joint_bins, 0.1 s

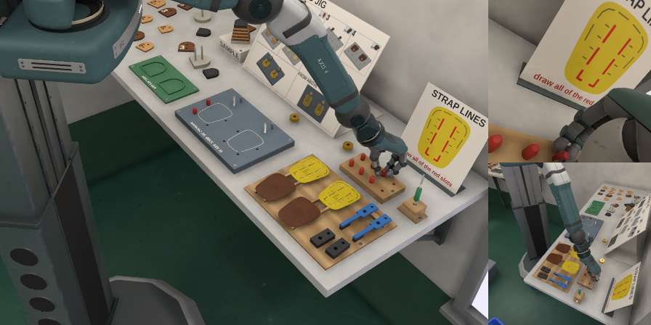R joints -14 100 48 -5 0, 698 180 855, 0 0 -100, 97 25 0, 9, tips 15 35 124, 24 58 126, 7 58 125. Torso joints 954. Base. Camera 444 -887 1823, -6 74 -67, 100 10 2

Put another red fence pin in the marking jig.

128 128 128 128 128 3 128 128 128 128 126 128 128 128 128 128 128 128 128
